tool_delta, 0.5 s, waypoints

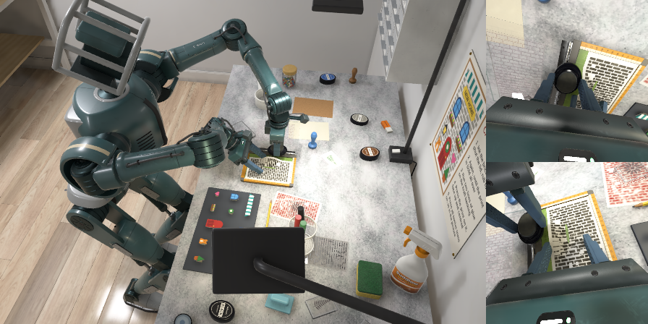R 43 1062 981, 72 68 -11, -18 3 -98, 61. L 104 1038 1035, 2 100 7, -16 7 -98, 46. Base. Camera 1086, -1 73 68, 100 2 0

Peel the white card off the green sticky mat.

R504500503497496497489 L532456462500500500490 B500500500
